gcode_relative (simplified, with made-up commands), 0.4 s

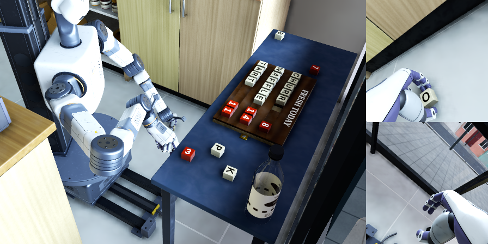R 430 -205 494, 0 0 -100, 92 -38 0, 42, tips 15 18 125, 24 75 125, 6 76 125, -10 40 66, -21 39 59. L 406 397 15, 0 0 -100, -17 -99 0, 40, tips 15 -20 125, 23 -74 125, 7 -74 125, -10 -40 66, -21 -39 59. Base. Camera 533 -1181 1588, -3 72 -69, 100 7 3

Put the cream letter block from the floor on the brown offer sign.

T1 G91 G1 X0.0 Y0.0 Z0.0 A0.0 B0.0 C0.0 S42.5
T2 G91 G1 X0.9 Y-0.1 Z6.3 A-0.1 B0.0 C0.7 S39.5
T2 M100 (thumb) 0.0 0.1 -1.0
